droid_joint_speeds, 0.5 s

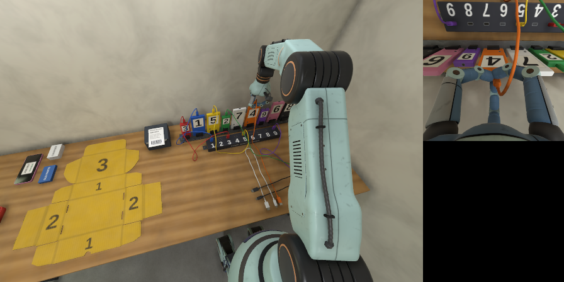R joints 16 45 64 3 64 -77, 595 -174 941, -1 1 -100, 50 87 0, 2, tips 0 -7 129, 9 0 130, -8 7 130. Torso joints 270. Base. Camera 43 192 1509, 56 -14 -82, -24 -97 0

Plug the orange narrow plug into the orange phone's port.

[0.00, 0.00, 0.01, 0.00, 0.00, 0.00, 1.00, 0.000, -0.016, 0.010, 0.030, 0.002, 0.022, -0.024, 0.023, 0.023, 0.000, 0.000, 0.000, 0.000]
